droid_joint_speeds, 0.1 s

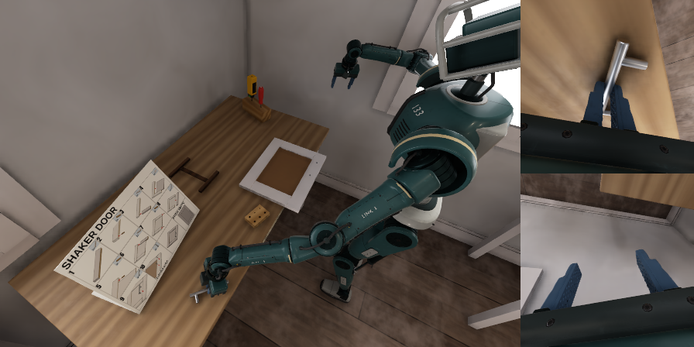R joints 59 72 -55 103 69 -98 91, 445 -444 1053, 9 -21 -97, 91 41 0, 75. L joints 40 48 -28 29 50 -57 23, 476 661 816, 19 23 -96, -78 62 0, 11. Torso joints 492. Base. Camera 211 807 1719, 32 -57 -75, -86 -51 2

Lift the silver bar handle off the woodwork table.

[0.01, -0.02, 0.00, -0.02, 0.00, -0.01, -0.01, 0.32, -0.27, 0.47, -0.10, 1.03, 0.15, -0.45, 0.52, 1.00, -0.004, 0.000, 0.000, 0.00]
